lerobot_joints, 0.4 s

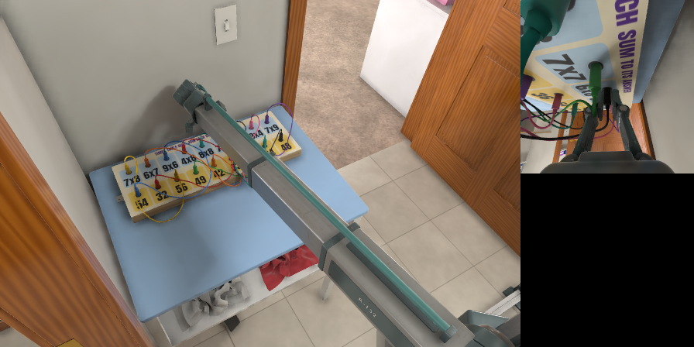R joints 42 87 256 256 -34 -97 106, 656 -719 62, -50 -29 -82, 50 -86 0, 12. Torso joints 573. Base. Camera 378 222 1030, 11 -62 -78, -98 -20 2
{"j1.pos": 42.2, "j2.pos": 86.8, "j3.pos": 255.9, "j4.pos": 256.1, "j5.pos": -33.7, "j6.pos": -97.1, "j7.pos": 106.3, "grip.pos": 12, "t1.pos": 573.3, "forward.pos": 0.0, "left.pos": 0.0, "turn_left.pos": 0.0}

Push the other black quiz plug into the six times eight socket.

{"j1.pos": 42.2, "j2.pos": 86.8, "j3.pos": 255.9, "j4.pos": 256.1, "j5.pos": -33.7, "j6.pos": -97.1, "j7.pos": 106.3, "grip.pos": 28, "t1.pos": 573.6, "forward.pos": 0.0, "left.pos": 0.0, "turn_left.pos": 0.0}
